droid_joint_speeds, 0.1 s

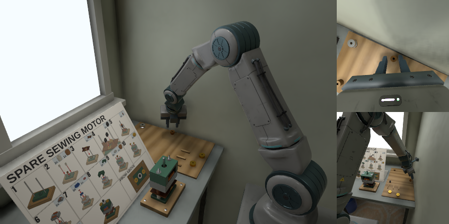R joints 20 32 -10 107 -20 23 51, 539 -308 63, 20 -36 -91, -88 -47 0, 32. Torso joints 447. Base. Camera 173 511 626, 37 -79 -48, -90 -43 1

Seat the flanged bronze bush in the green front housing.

[-0.01, 0.06, -0.02, 0.01, 0.00, -0.07, 0.02, 0.71, -0.001, 0.000, 0.000, 0.00]
